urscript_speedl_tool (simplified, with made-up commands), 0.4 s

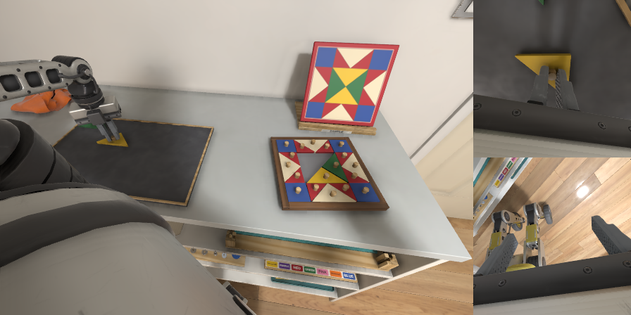R 378 184 -84, 0 100 0, 78 0 -63, 110. L -396 411 471, -1 100 0, 92 1 39, 12. Base. Head 39 47. Camera 1243, 0 74 68, 100 0 0

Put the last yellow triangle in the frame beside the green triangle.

right: speedl(in_tool([0.000, 0.000, 0.000, 0.00, 0.00, 0.00]), a=5)
right: rq_move(0)
left: speedl(in_tool([-0.062, 0.107, -0.104, -0.01, 0.01, 0.57]), a=5)
left: rq_move(254)
set_base([0.000, 0.000, 0.000])
set_head([0.00, 0.00])
